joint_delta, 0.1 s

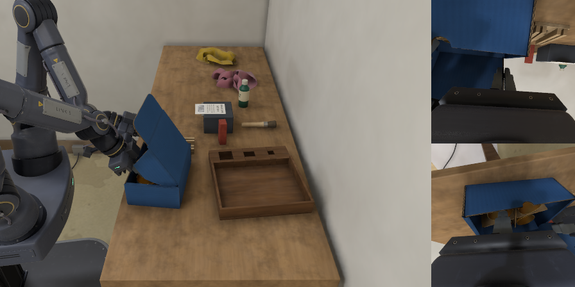R joints -28 14 -3 126 -57 27 79, 427 -93 73, 51 11 -86, 13 97 20, 0. L joints -51 29 -17 133 -140 49 154, 475 26 118, 93 -14 -34, 14 99 -1, 5. Torso joints 389. Base. Camera 483 -943 772, 15 80 -58, 99 -17 2

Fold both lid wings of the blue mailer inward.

R501528478508444445531500 L498500499499505499495502 B500500500
